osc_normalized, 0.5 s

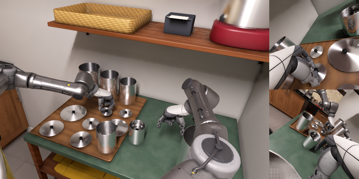R 720 16 128, 0 0 -100, -34 94 0, 62, tips 10 -2 134, 17 104 135, 7 47 80, -11 43 71. L 632 400 48, 0 0 -100, -96 29 0, 0, tips 18 -39 122, 19 -64 124, 7 -47 75, -11 -44 67. Base. Camera 153 -344 733, 58 62 -52, 75 -66 5

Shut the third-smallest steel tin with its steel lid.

[0.000, 0.000, 0.000, 0.000, 0.000, 0.000, -0.19, 0.000, 0.000, 0.000, 0.000, 0.000, 0.000, 0.000, 0.000, 0.000, 0.000, 0.000, 0.000, 0.055, -0.609, 0.364, -0.004, 0.007, 0.109, 1.00, 0.001, -0.026, -0.008, 0.002, 0.029, -0.013, 0.001, -0.002, -0.036, 0.000, -0.006, -0.030, 0.000, 0.000, 0.000]
